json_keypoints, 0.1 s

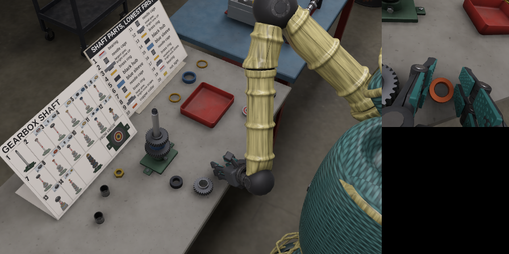R 486 54 31, 72 -25 -64, -33 -94 0, 39. Base. Camera 48 746 1223, 41 -49 -77, -77 -64 0
{"arm": {"points": [398.9, 84.1, 108.3, 495.3, 81.6, 31.0, 476.0, 26.2, 31.1]}, "base": [0.0, 0.0, 0.000]}

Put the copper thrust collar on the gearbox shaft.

{"arm": {"points": [399.1, 84.1, 121.2, 492.9, 74.4, 43.9, 478.6, 33.3, 43.9]}}
